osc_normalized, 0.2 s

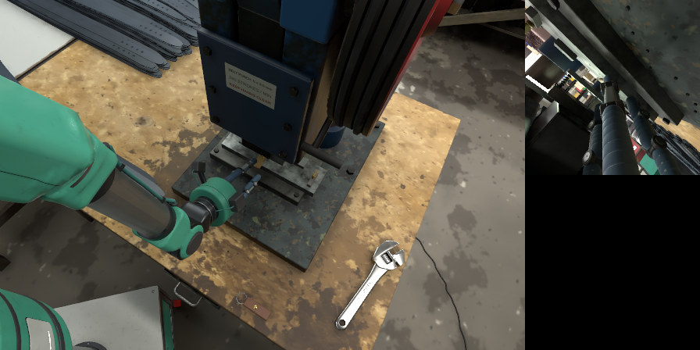R 655 338 109, 64 64 -43, -30 -30 -90, 39. Camera 555 -105 858, 15 49 -86, 97 -23 4

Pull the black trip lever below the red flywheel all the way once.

[-0.153, -0.149, 0.027, 0.000, 0.000, 0.000, 0.38]
